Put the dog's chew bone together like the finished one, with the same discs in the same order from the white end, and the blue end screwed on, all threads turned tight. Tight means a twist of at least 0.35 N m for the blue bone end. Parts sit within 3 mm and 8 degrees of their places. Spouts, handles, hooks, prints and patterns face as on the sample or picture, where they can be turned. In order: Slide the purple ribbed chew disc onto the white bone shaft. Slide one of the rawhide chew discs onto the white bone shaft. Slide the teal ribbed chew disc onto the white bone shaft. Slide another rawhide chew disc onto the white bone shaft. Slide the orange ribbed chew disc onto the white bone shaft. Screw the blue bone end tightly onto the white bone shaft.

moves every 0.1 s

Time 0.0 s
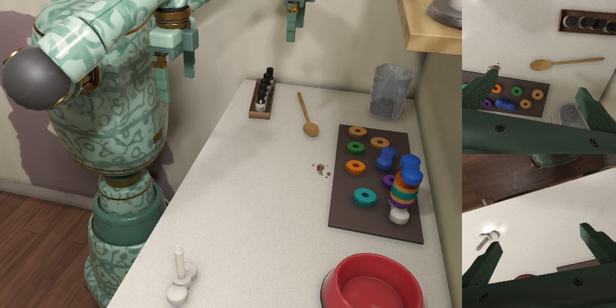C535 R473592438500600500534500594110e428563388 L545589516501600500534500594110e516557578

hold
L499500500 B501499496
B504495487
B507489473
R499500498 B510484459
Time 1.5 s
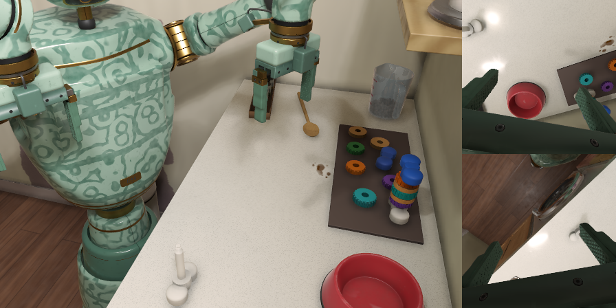C535 R421592381500600500578500563110e360563362 L524590409501600499578500563110e531557481

R500499502 B510485461
B507490473
B503495487
hold
hold
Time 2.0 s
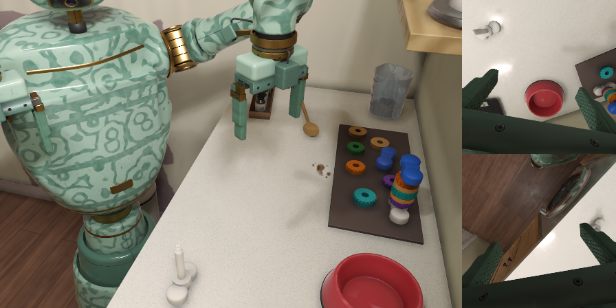C535 R413592377500600500582500557110e348563362 L517589398501600499582500557110e529557465

hold
hold
hold
hold
hold
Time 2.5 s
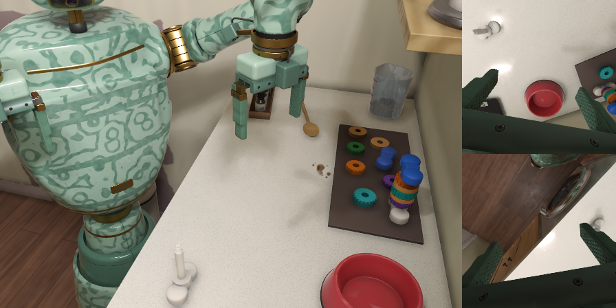C535 R413592377500600500582500557110e348563362 L517589398501600499582500558110e529557466

R508506498504505503460 L507505506500508500461
R516514496509510506460 L516511513500518500500
R526522494514515508460 L530520521500530500500
R531526493517518508486 L538526528500540501500
R532528492518519507500 L541528531500544501500e524533532
